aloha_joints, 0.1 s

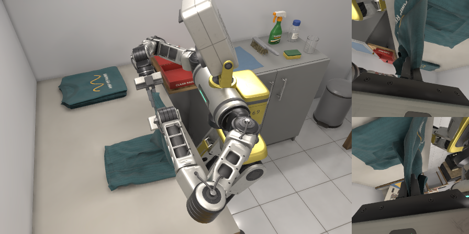R joints 77 60 -56 133 119 -75 -16, 286 -91 1013, -10 63 -77, -99 -4 9, 5. L joints 94 50 -78 136 108 -56 1, 279 14 1004, -3 -67 -74, 100 4 -8, 3. Torso joints 336. Base. Camera 420 778 1748, -18 -71 -68, -97 25 -1
[1.649, 0.870, -1.357, 2.379, 1.878, -0.983, 0.019, 0.03, 1.350, 1.055, -0.969, 2.323, 2.070, -1.307, -0.286, 0.04, 0.336, 0.000, 0.000, 0.000]

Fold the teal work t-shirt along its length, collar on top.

[1.646, 0.864, -1.359, 2.353, 1.850, -0.994, -0.011, 0.00, 1.348, 1.044, -0.972, 2.305, 2.036, -1.307, -0.311, 0.05, 0.336, 0.000, 0.000, 0.000]
